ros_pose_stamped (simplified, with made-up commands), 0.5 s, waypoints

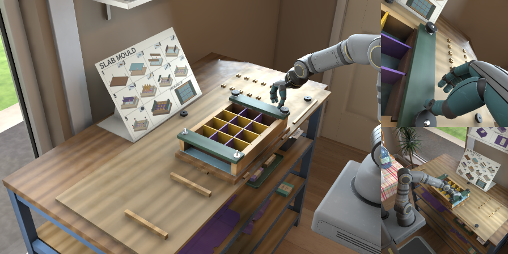R 466 -165 115, 0 0 -100, 85 -53 0, 29, tips 22 21 104, 20 62 105, 5 63 105. Base. Camera -43 1048 879, 49 -67 -56, -81 -59 -1
pose: {position: {x: 0.4660, y: -0.1646, z: 0.1151}, orientation: {x: 0.874, y: 0.486, z: -0.001, w: 0.001}}
gripper: {position: 0.0293}
thumb: {thumb_x: 0.0220, thumb_y: 0.0209, thumb_z: 0.1041}
index: {index_x: 0.0198, index_y: 0.0624, index_z: 0.1053}
middle: {middle_x: 0.0050, middle_y: 0.0631, middle_z: 0.1054}
base: {forward: 0.0000, left: 0.0000, turn_left: 0.000}

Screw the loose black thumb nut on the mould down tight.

pose: {position: {x: 0.4323, y: -0.1676, z: 0.1146}, orientation: {x: 0.873, y: 0.488, z: -0.001, w: 0.001}}
gripper: {position: 0.0340}
thumb: {thumb_x: 0.0124, thumb_y: 0.0167, thumb_z: 0.1044}
index: {index_x: 0.0203, index_y: 0.0628, index_z: 0.1058}
base: {forward: -0.0002, left: -0.0001, turn_left: 0.000}
